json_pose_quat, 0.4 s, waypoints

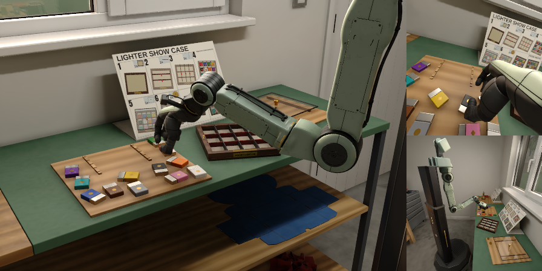R 551 -201 78, 32 12 -94, 41 -91 2, 24, tips 22 27 129, 22 87 130, 8 52 90, -14 48 79. Base. Camera 339 965 629, 7 -91 -40, -100 -8 1
{"arm": {"position": [0.551, -0.201, 0.078], "rotation": [0.024, -0.963, -0.207, -0.171], "gripper": 0.024, "thumb": [0.022, 0.027, 0.129], "index": [0.022, 0.087, 0.130], "middle": [0.008, 0.052, 0.090], "ring": [-0.014, 0.048, 0.079]}, "base": [0.000, 0.000, 0.000]}

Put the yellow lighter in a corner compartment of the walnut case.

{"arm": {"position": [0.617, -0.140, 0.054], "rotation": [0.007, -0.976, -0.035, -0.213], "thumb": [0.022, 0.026, 0.129]}}
